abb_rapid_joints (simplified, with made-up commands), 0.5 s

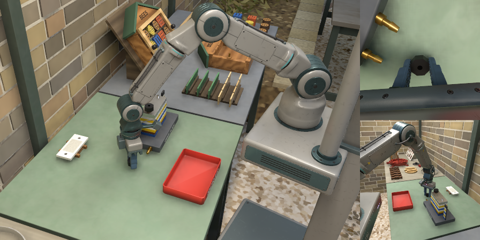R joints -34 57 11 87 -15 37 0, 490 380 18, -1 0 -100, -78 62 1, 31. Torso joints 571. Base. Camera -134 1168 944, 40 -70 -60, -85 -52 5
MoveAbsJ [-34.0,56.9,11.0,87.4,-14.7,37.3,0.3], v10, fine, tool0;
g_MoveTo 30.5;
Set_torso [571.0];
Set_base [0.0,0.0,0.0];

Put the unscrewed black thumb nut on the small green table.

MoveAbsJ [-34.0,56.8,10.9,87.7,-14.7,37.0,0.4], v10, fine, tool0;
g_MoveTo 45.5;
